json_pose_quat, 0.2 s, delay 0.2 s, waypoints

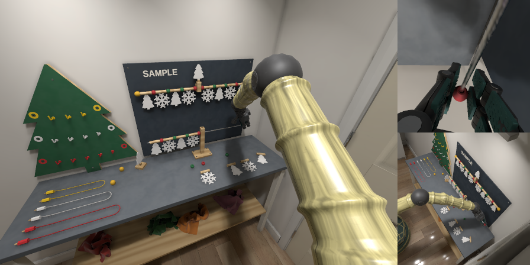R 1045 -425 170, 41 -44 -80, 91 23 34, 22. Base. Head -6 30. Camera 140 -10 653, 86 -9 -50, -10 -99 0
{"arm": {"position": [1.045, -0.425, 0.170], "rotation": [0.315, 0.621, 0.717, -0.035], "gripper": 0.022}, "base": [0.000, 0.000, 0.000], "head": [-0.104, 0.526]}

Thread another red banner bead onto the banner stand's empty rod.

{"arm": {"position": [1.042, -0.415, 0.170], "rotation": [0.318, 0.620, 0.717, -0.038], "gripper": 0.020}, "head": [-0.106, 0.526]}
